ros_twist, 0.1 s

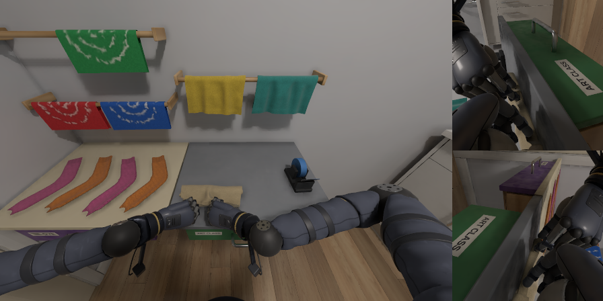R 427 19 819, 82 3 -58, -2 100 1, 12, tips 15 28 124, 15 66 126, 7 43 74, -10 40 66, -22 39 60. L 427 130 818, 82 -2 -58, 1 100 -1, 12, tips 15 -27 124, 15 -66 125, 7 -43 74, -10 -40 66, -22 -39 59. Base. Head 0 39. Camera 136 0 1315, 78 0 -63, 0 -100 0

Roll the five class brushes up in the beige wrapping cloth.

right_twist: {linear: {x: -0.047, y: -0.014, z: 0.039}, angular: {x: 0.00, y: 0.37, z: 0.00}}
right_gripper: {position: 0.012}
right_thumb: {thumb_x: 0.000, thumb_y: 0.000, thumb_z: 0.000}
right_index: {index_x: 0.000, index_y: 0.000, index_z: 0.000}
right_middle: {middle_x: 0.000, middle_y: 0.000, middle_z: 0.000}
right_ring: {ring_x: 0.000, ring_y: 0.000, ring_z: 0.000}
right_little: {little_x: 0.000, little_y: 0.000, little_z: 0.000}
left_twist: {linear: {x: -0.047, y: 0.008, z: 0.040}, angular: {x: -0.01, y: 0.31, z: 0.00}}
left_gripper: {position: 0.012}
left_thumb: {thumb_x: 0.000, thumb_y: 0.000, thumb_z: 0.000}
left_index: {index_x: 0.000, index_y: 0.000, index_z: 0.000}
left_middle: {middle_x: 0.000, middle_y: 0.000, middle_z: 0.000}
left_ring: {ring_x: 0.000, ring_y: 0.000, ring_z: 0.000}
left_little: {little_x: 0.000, little_y: 0.000, little_z: 0.000}
cmd_vel: {linear: {x: 0.000, y: 0.000}, angular: {z: 0.00}}
head: {pan: 0.00, tilt: 0.00}
